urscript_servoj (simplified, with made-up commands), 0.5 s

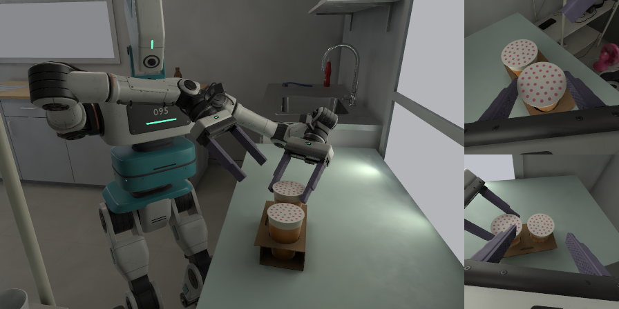R joints 118 13 -98 112 -116 68 86, 494 91 225, 70 32 -64, 42 -91 0, 103. L joints 42 50 -20 97 -81 84 -44, 513 205 125, 22 -73 -64, -96 -28 0, 90. Torso joints 273. Base. Camera 1065 -347 545, -77 52 -37, 56 83 -1
right: servoj([2.0645, 0.2182, -1.7107, 1.9525, -2.0230, 1.1806, 1.4976])
right: rq_move(50)
left: servoj([0.7268, 0.8691, -0.3514, 1.6897, -1.4218, 1.4743, -0.7756])
left: rq_move(77)
set_torso([0.273])
set_base([0.000, 0.000, 0.0000])

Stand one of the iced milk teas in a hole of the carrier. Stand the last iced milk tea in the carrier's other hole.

left: servoj([0.6945, 0.8628, -0.3496, 1.6844, -1.4346, 1.4577, -0.8014])
left: rq_move(49)
